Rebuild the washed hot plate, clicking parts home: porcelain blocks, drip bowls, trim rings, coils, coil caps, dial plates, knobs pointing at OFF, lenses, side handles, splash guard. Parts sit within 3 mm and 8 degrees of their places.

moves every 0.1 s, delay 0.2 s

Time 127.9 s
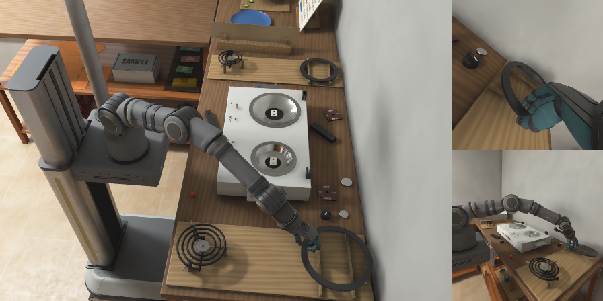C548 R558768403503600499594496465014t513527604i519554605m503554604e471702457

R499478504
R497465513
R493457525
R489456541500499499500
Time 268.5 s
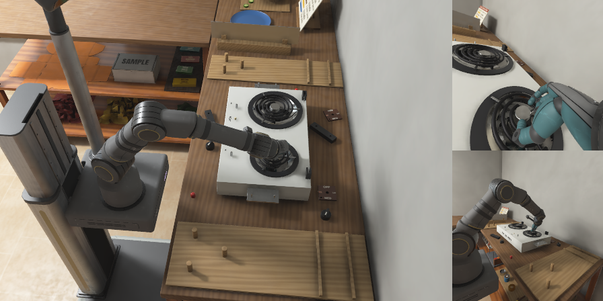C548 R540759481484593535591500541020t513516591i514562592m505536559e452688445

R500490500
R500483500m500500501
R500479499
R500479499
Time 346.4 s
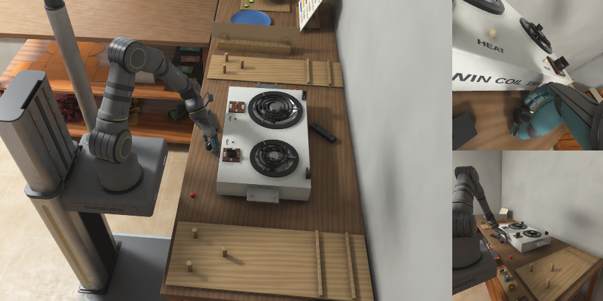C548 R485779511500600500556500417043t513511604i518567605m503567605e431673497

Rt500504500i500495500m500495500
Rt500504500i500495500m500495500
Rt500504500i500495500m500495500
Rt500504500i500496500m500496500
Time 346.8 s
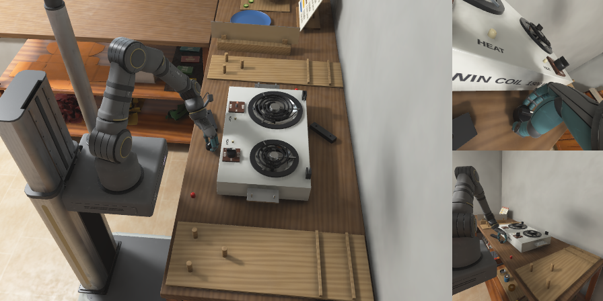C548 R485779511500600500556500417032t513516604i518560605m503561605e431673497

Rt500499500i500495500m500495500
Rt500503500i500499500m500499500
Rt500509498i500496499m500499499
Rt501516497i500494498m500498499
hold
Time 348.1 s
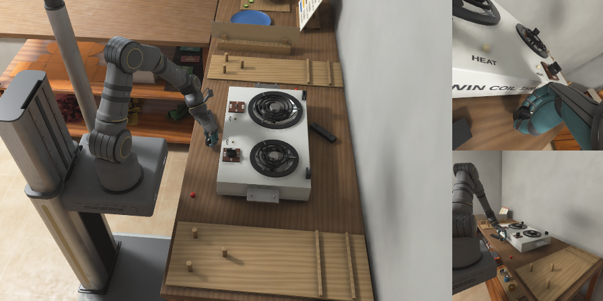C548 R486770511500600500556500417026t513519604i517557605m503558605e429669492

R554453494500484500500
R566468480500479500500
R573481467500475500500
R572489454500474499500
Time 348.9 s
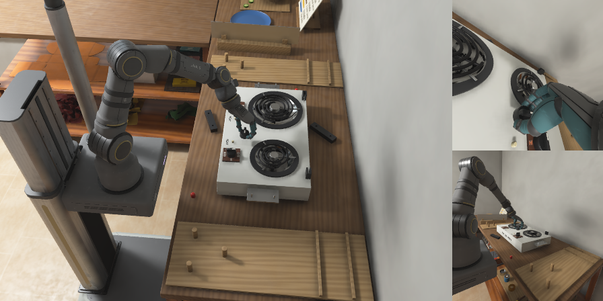C548 R519752498499600500582501443026t513519604i517557605m503558605e434666482

R541495421500469499500
R533494423500468499500
R527494428500469498500
R523493443500474498500
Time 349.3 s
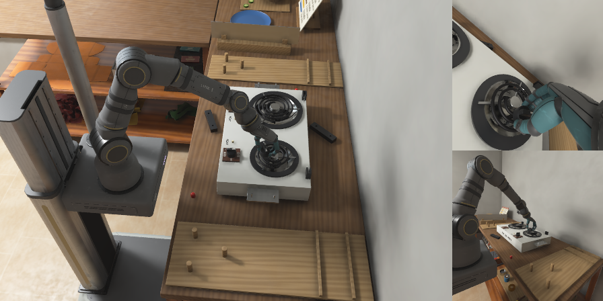C548 R535751473498600500597502476026t513519604i517557605m503558605e441666470

R520494458500481497500
R514496475500489498500
hold
hold
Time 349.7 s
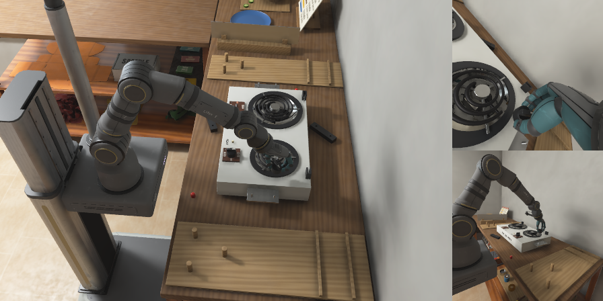C548 R541750459500600500600500499026t513519604i517557605m503558605e445667458

hold
hold
hold
hold
B499504500
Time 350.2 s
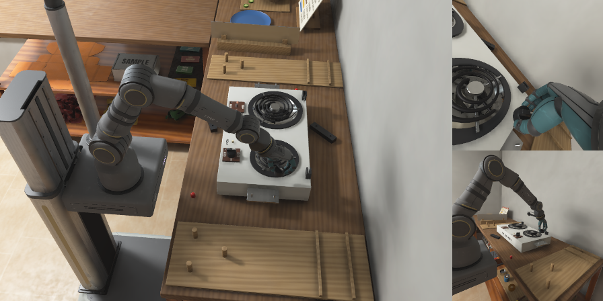C548 R542749457500600500600500501026t513519604i517557605m503558605e446668457

B498511500
B497520500
B496528500
B495535500
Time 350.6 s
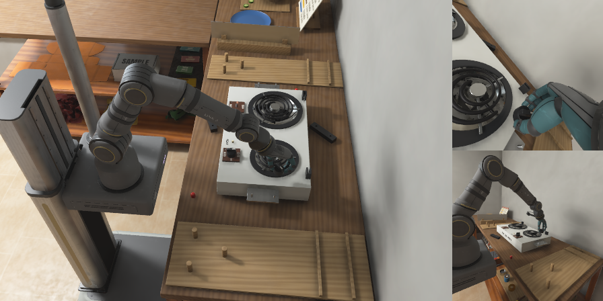C548 R541749461500600500600500501026t513519604i517557605m503558605e445668461

B494542500
B492548500
B491554500
B491559500
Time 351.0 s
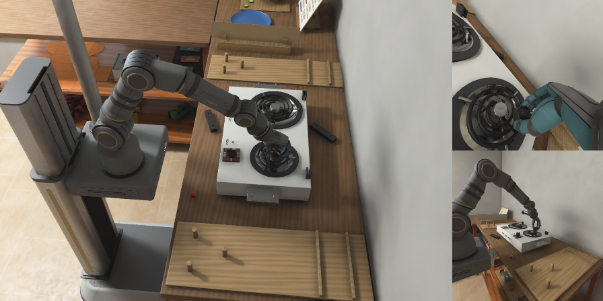C548 R540750479500600500600500501026t513519604i517557605m503558605e444668478

B491564500
Rt500513497 B490567500
B489569500
B489571500
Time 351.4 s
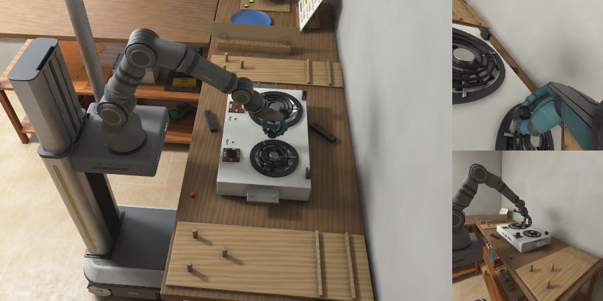C548 R539749502500600500600500501026t513519604i517557605m503558605e443668498

B489572500
B489571499
B489570499
B490568500
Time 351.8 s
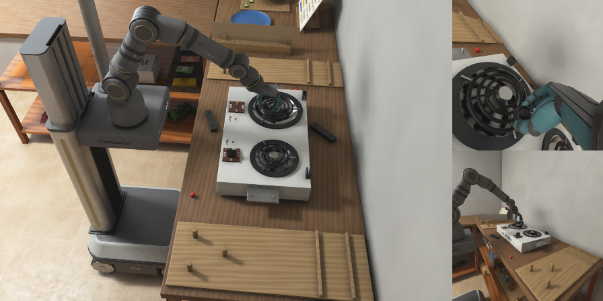C548 R536749537500600500600500501026t513519604i517557605m503558605e440668536

B490564500
B491560500
B491555500
B492550500
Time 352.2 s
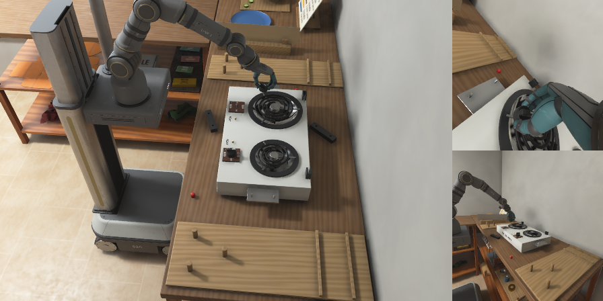C548 R534749565500600500600500501026t513519604i517557605m503558605e438668564

B493544500
B495537500
B496529500
B497521500
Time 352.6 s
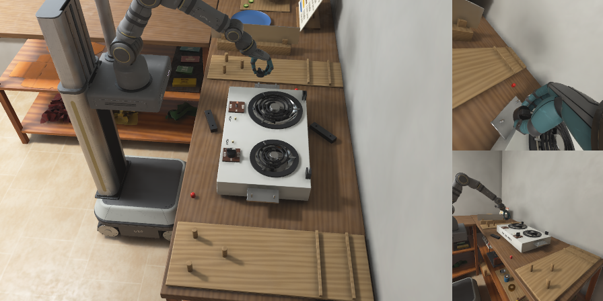C548 R532749584500600500600500501026t513519604i517557605m503558605e436668583

B498513500
hold
hold
hold
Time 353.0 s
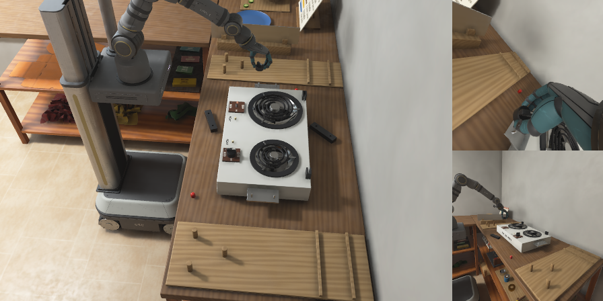C548 R532749590500600500600500501026t513519604i517557605m503558605e436668590

R496500491500495500500
R490500481500488500500
R482501464500479500500
R476501451500471500500
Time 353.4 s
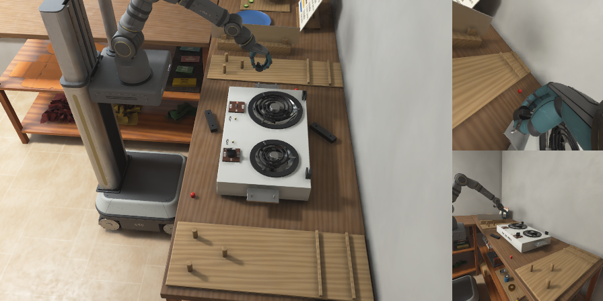C548 R531750588500600500600500505026t513519604i517557605m503558605e435667587

R471500440500464500500
R468498432501458499500
R465498427501455499500
R464499426501455499500
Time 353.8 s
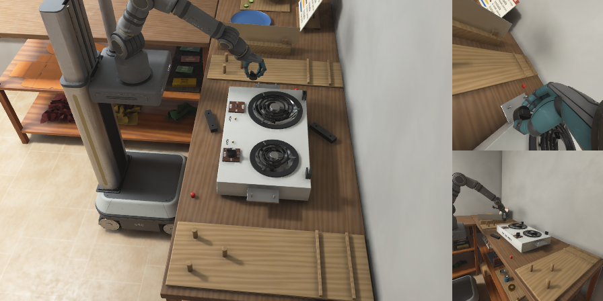C548 R523750572499600500593501538026t513519604i517557605m503558605e431669573

R466500431501458499500
R470501439500463499500
R477505455500473500500
R485507470500482500500
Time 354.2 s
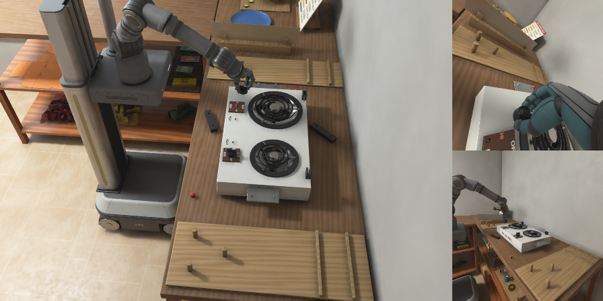C548 R512750551500600500566500575026t513519604i517557605m503558605e430677558

R492507484
R496504493
hold
hold
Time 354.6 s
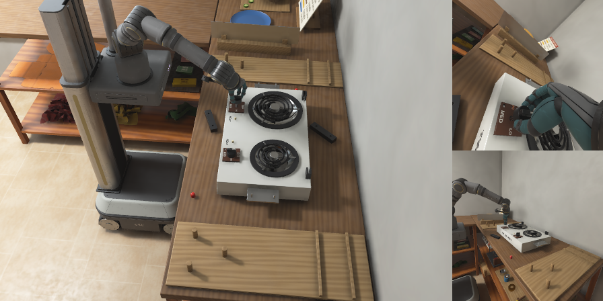C548 R509752543500600501554499584026t513519604i517557605m503558605e431681553

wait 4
R501499501
hold
hold
R501501501500501500500
R501503502499504500500
R501505503499506500500
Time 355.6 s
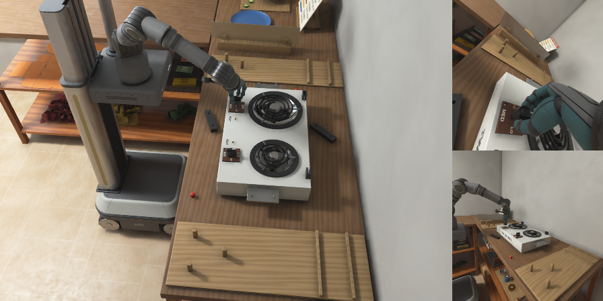C548 R508752543500600500554500584026t513519604i517557605m503558605e431681553

R501506503499507500500
R500507502500506501500
R500507501
R500507501
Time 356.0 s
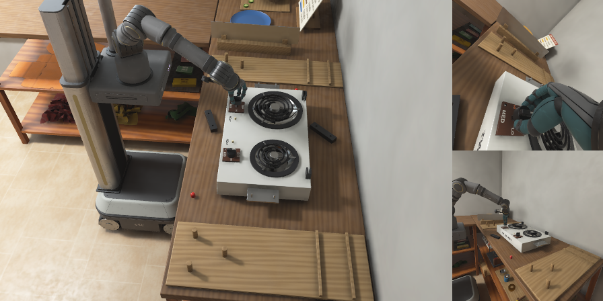C548 R509753544500600499558500581026t513519604i517557605m503558605e430680554

R501507500
R501507500
R500507500
R500506500
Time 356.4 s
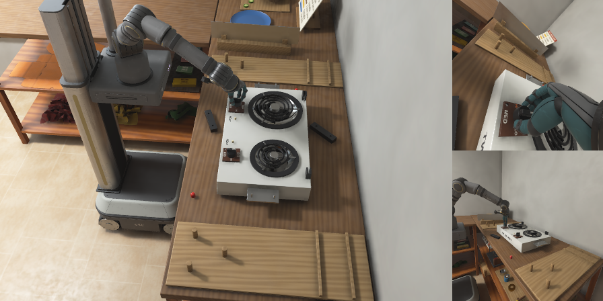C548 R509756544499600500560500580026t513519604i517557605m503558605e430681553

R500506500
hold
R500503500
hold
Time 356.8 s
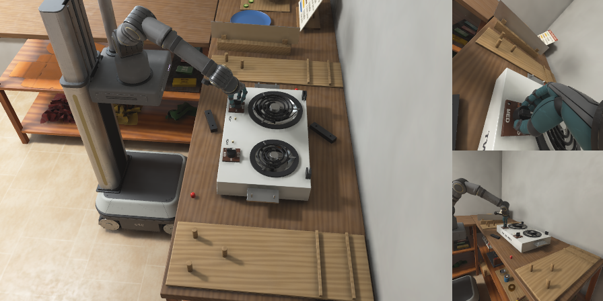C548 R509758544499600500560500580026t513519604i517557605m503558605e430681553

hold
hold
Rt500507499i500495499m501497499
Rt501500500i500500501m500499500
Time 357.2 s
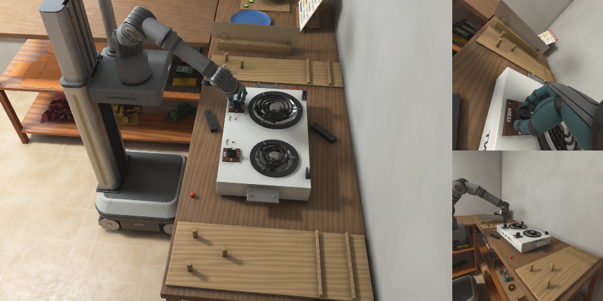C548 R509758544499600500560500580026t513519604i517557605m503558605e430681553

Rt500499500i500501500m500501500
Rt500499500i500502500m500502500
Rt500499500i500502499m500503500
Rt500498500i500503500m500503500
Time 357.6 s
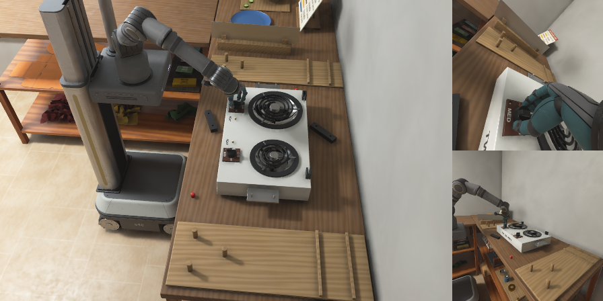C548 R509758544499600500560500580029t513517605i518558606m503559605e430681553

Rt500494500i500508500m500506500
Rt500495500i500507500
Rt500497500m500504500
hold
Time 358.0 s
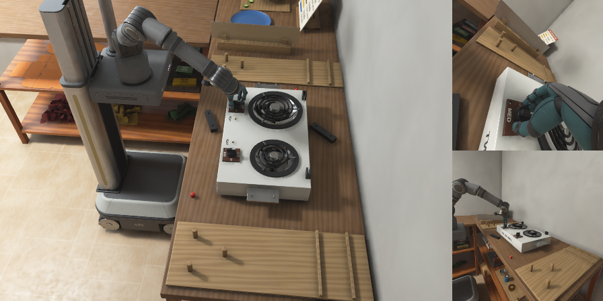C548 R509758544499600500560500580039t513513605i518565606m503564605e430681553

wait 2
R501495500
R501487500
R500481499
R500478498
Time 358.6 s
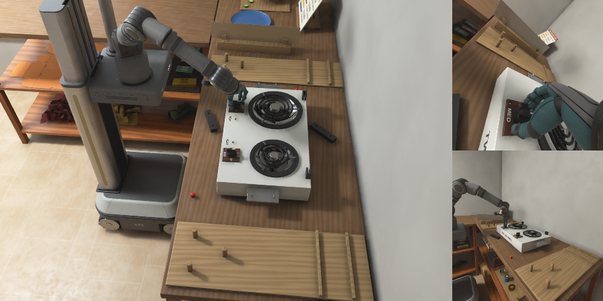C548 R509758544499600500560500580042t513512605i518567605m503566605e430681553

R500481497
hold
R500494499
hold
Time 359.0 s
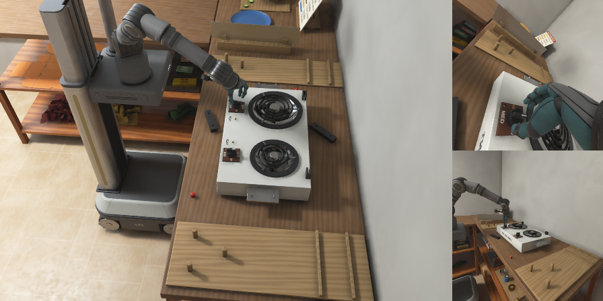C548 R509752544499600500560501580042t513512605i518567605m503566605e430680554

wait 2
Rt500504500i500497500m501497500
Rt500507500i500495500m501495500
Ri500495500
Rt500505500i500495500m500495500
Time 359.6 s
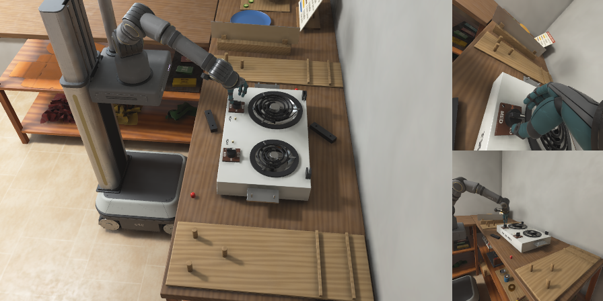C548 R509751543499600500560500580039t513514605i518565605m503565605e429679554

Rt500505500i500495500m500495500
Rt500504500i500495500m500495500
Rt500505500i500495500m500495500
Rt500505500i500495500m500495500
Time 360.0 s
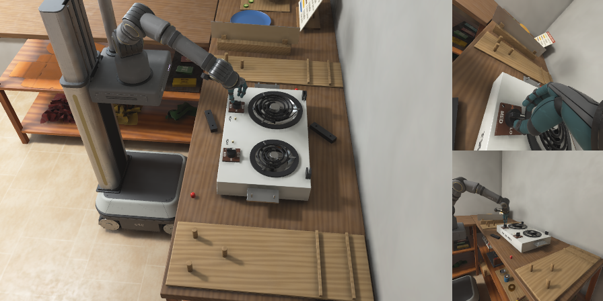C548 R509751543499600500560500580028t513519605i518560605m504559605e429679554

Rt500505500i500495500m500495500
Rt500505500i500494500m500495500
Rt500505500i500494500m500495500
Rt500505500i500494500m500495500
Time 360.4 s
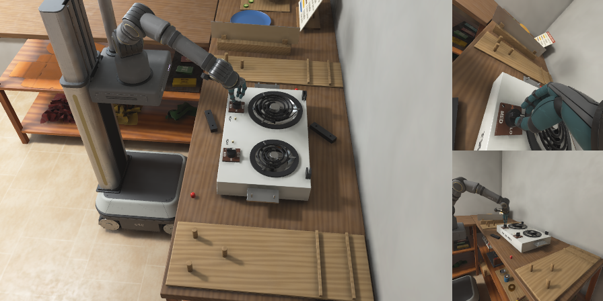C548 R509751543499600500560500580015t513526605i518553606m504553605e429679554

Rt500505500i500494500m500495500
Rt500505500i500494500m500495500
Rt500506500i500494500m500495500
Rt500503499i500497499m500499499
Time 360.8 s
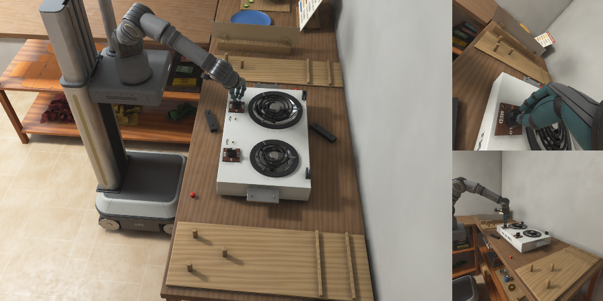C548 R509751543499600500560500580003t513531605i518546606m504547605e429679554

Rt500509497i499493497m500497498
R500502500t501517493i499489495m500494497
R500505500t501512496i499493497m500496499
R500507500t502505499i500499500m500499501
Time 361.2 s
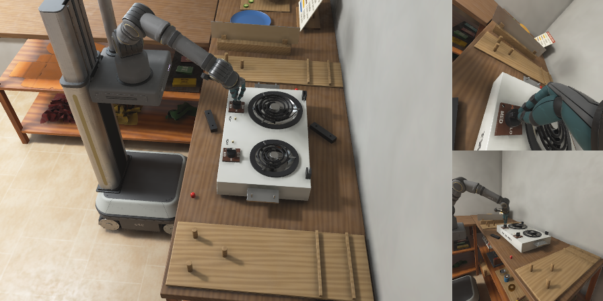C548 R509751543499600500560500580000t512534605i517541605m504543604e429679554

R500507500t502504499
R500507500m500499500
R500508500t501504499i500498499
R500510500500500500500t501507497i500495498m500499499
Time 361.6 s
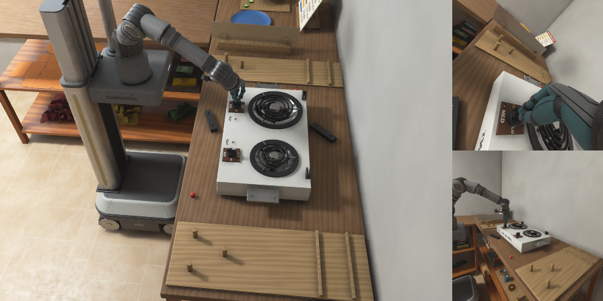C548 R509752543500600500560500580000t512535605i518542606m504542605e430680554

R500512499t503516494i499490496m500497499
R500514499t504526487i498484492m500494497
R500516499
R500518499t505526487i497484492m501494498
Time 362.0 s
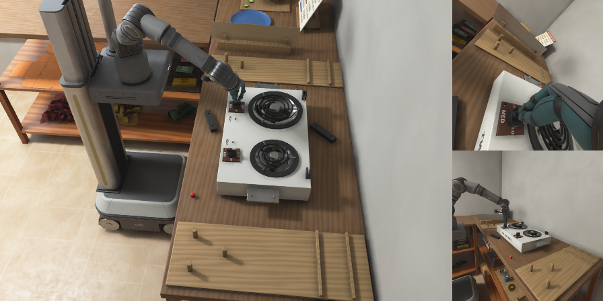C548 R509753544500600499560500580000t511535604i518539605m504540603e430680554

R501519499
R501501499
R501501500
hold
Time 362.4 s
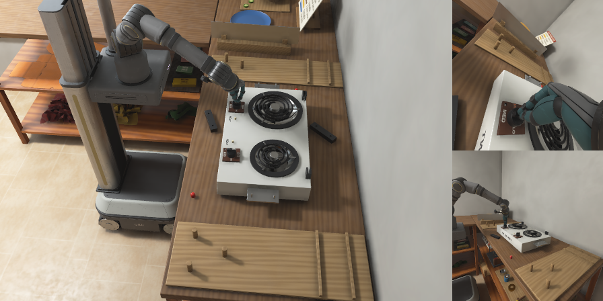C548 R509753543501600499561500580000t511537604i518539605m504539603e430680553

Rm499495497
hold
hold
R500493501
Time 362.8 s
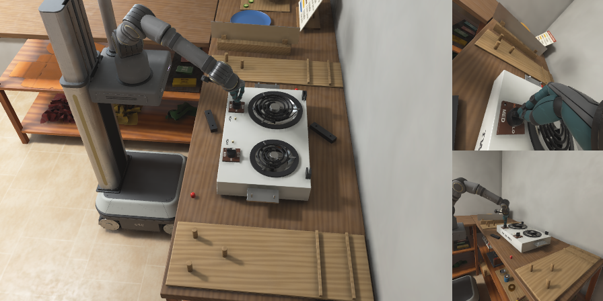C548 R509753543500600500560500580000t512537604i519540605m505539604e430680554

R500486501
R500484501
Rt502509497i499496498m500499500
hold
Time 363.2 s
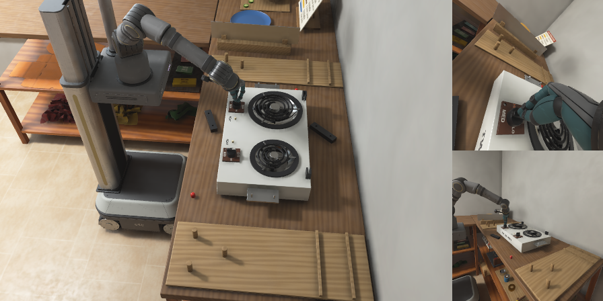C548 R509751544500600500560500580000t511539603i518538604m504540604e429679555

Rt502508497i499496498
Rt503516493i498490495m500495498
Rt503518492i497488494m500495497
Rt503518492
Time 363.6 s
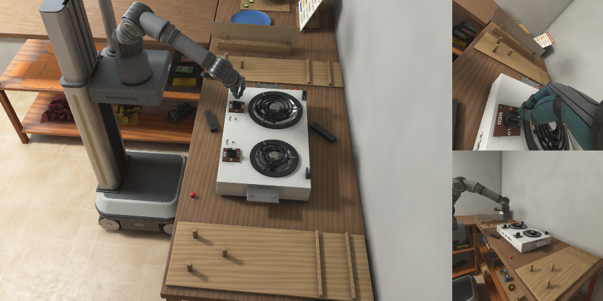C548 R509749544500600500560500580000t512539604i519541605m504541605e429679555

Rt500498501i497502501m500501500
R500500499t501502499i497499500m500499500
Rt500495501i498503501m500501501
Rt500495501m500501501
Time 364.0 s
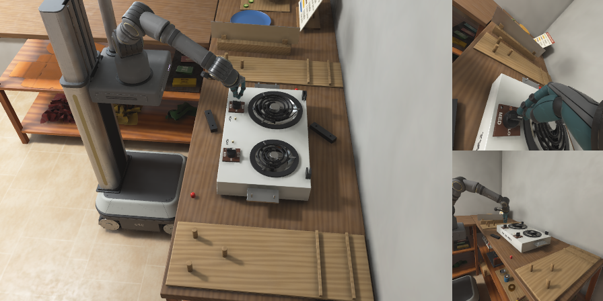C548 R509749544500600500560500580000t512542603i520539604m503541604e429679555

Ri500501500
Rt500498500
Ri501501500
Rt500498500
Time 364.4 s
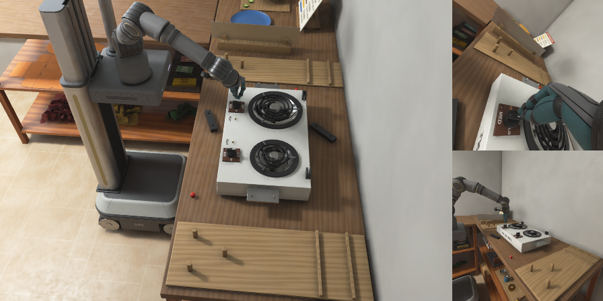C548 R509749543500600500560500580000t511539603i519540605m503541605e429679555

Rt500499500
Ri501502501m499501501
Rt499499500
Ri501502501
hold
Rt499498500i501501500m500501500
hold
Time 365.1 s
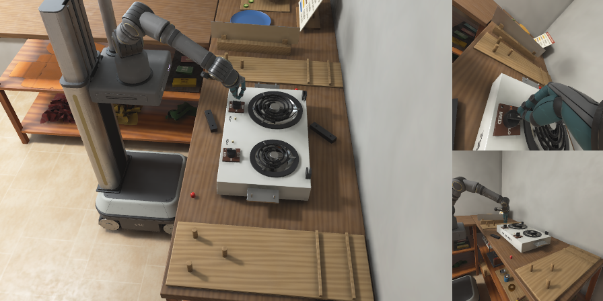C548 R509749543500600500560500580000t511539602i520541605m502541606e429679555

hold
Rt499499499
R501497500t499498500m500502501
R504488502t499491501i501506502m499508501
R512484509500503500500t498481502i500516502m499516501
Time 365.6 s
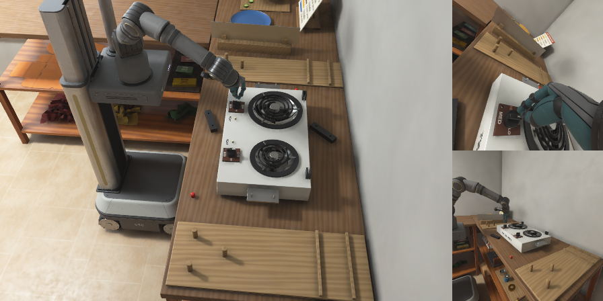C548 R509749543500600500560500580000t511539602i521542605m502541605e429679555

R529490522500512500500t499477501i500521501m499517501
R545501535500522500500t500483501m500515500
R558511544500528500500i499511499m501508500
R565517550500531499500t501497500i498503498m501504499
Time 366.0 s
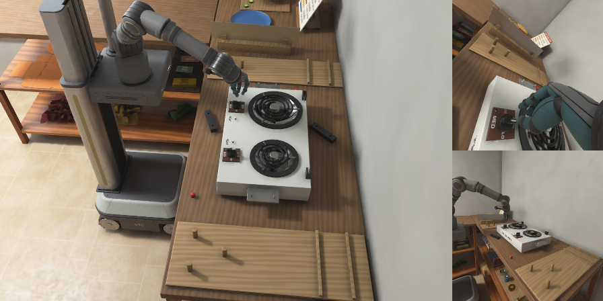C548 R513746547500600500565500576024t510521603i521557608m501557607e432678558

R569520552500532499500t501500500m501501499
R571521553500533499500
R571521554500533499500t501501501
R571521554500533499500t501501501i499500500
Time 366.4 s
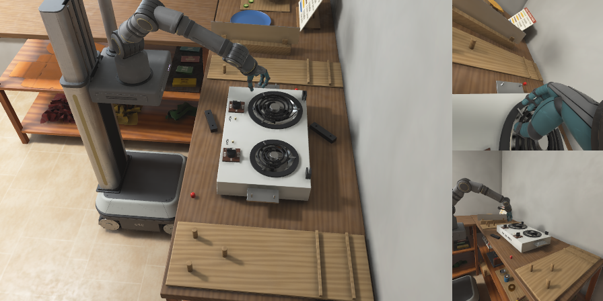C548 R530750560499600500584501555034t511516603i519563606m502562606e439679563

R571522555500533498500m501499500
R569524553500532498500t501501501i499499500
R563527549499529498500
R551530541499524498500t501500500
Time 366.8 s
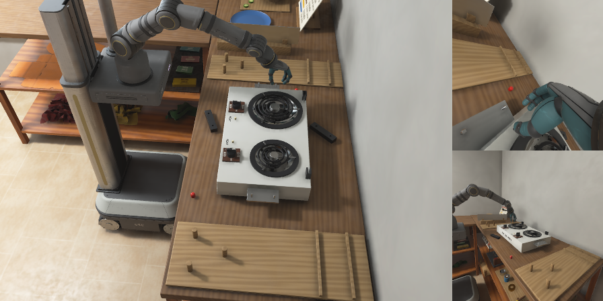C548 R555758578498600501598502518033t511517604i518562606m503562605e458689581

R534529529
R520525518499508498500
R509517508
hold
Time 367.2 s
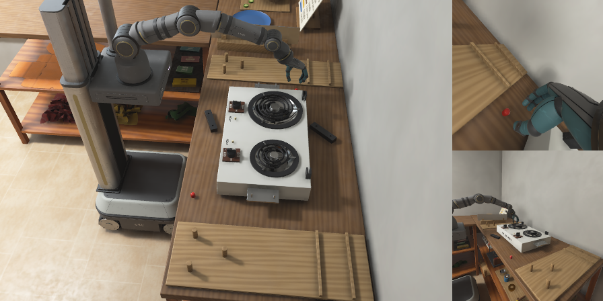C548 R570767589499600501600501494032t512517605i518561606m504561605e467706592

hold
hold
hold
hold
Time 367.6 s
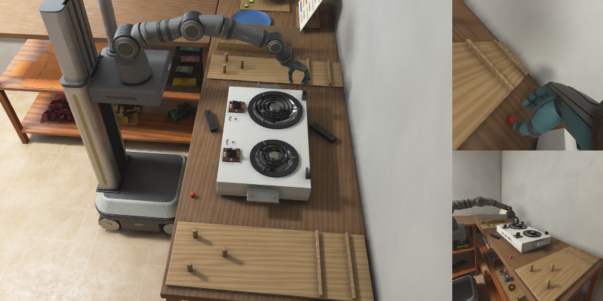C548 R572770591500600500600500493032t512517604i518561606m504561605e468708593

hold
hold
R500499499
hold
hold
R499499499
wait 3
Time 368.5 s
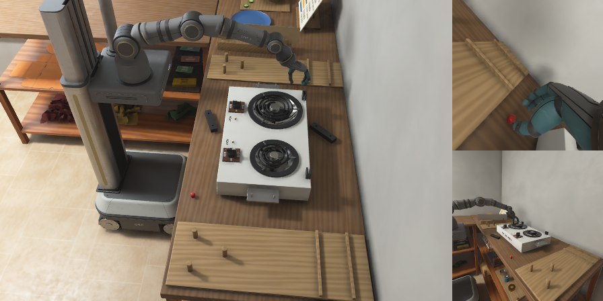C548 R572770591500600500600500493032t512517604i518561606m504561605e468708593

R500507500
R500515500499501501500
R500520500
R500521499
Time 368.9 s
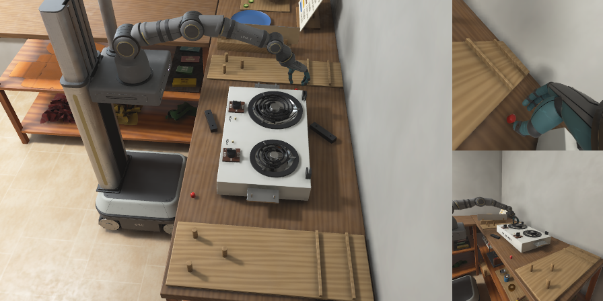C548 R572772591500600500600500492032t512517604i518561606m504561605e468709593

R500520499500500500500
R500518499
R500512499
hold
